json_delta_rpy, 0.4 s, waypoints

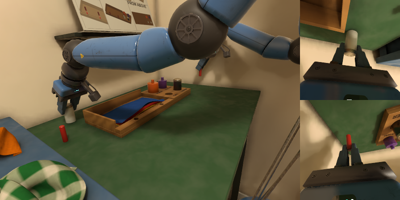R 498 -330 117, 52 -4 -85, 8 100 0, 13. L 731 302 56, 58 4 -81, -7 100 0, 33. Base. Camera 170 531 249, 59 -74 -33, -79 -61 -6

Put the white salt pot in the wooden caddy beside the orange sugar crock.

{"right": {"position": {"x": -0.2, "y": -0.2, "z": 0.1}, "grip": 0.08}, "left": {"position": {"x": -8.1, "y": -2.6, "z": 27.5}, "rotation": {"roll": 0.0, "pitch": -0.1, "yaw": 0.0}, "grip": 0.26}, "base": {"forward": -0.1, "left": 0.1, "turn_left": 0.0}}
